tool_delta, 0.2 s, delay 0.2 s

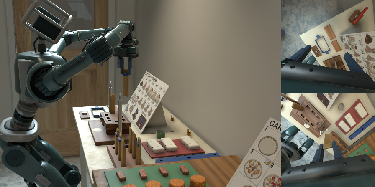R -61 290 1490, 1 100 -1, 95 -1 -30, 27. L -185 352 2031, 0 100 0, 92 0 -39, 110. Base. Camera 658, 1 26 97, 100 -3 0

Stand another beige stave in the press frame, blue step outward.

R549475486500500436492 L500500500 B500500500
